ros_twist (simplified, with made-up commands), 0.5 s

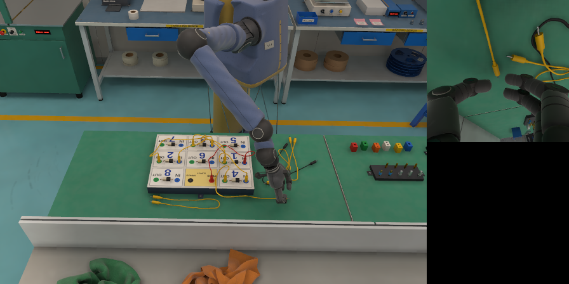R 758 -673 45, 29 32 -90, -52 85 14, 22, tips 0 -23 159, 15 22 160, -15 21 160. Base. Camera 1166 -1551 1194, -50 53 -68, 71 70 2

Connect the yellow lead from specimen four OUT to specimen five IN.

twist: {linear: {x: 0.000, y: -0.002, z: -0.027}, angular: {x: 0.00, y: 0.01, z: -0.08}}
gripper: {position: 0.022}
thumb: {thumb_x: 0.000, thumb_y: 0.000, thumb_z: 0.000}
index: {index_x: 0.000, index_y: 0.000, index_z: 0.000}
middle: {middle_x: 0.000, middle_y: 0.000, middle_z: 0.000}
cmd_vel: {linear: {x: 0.000, y: 0.000}, angular: {z: 0.000}}
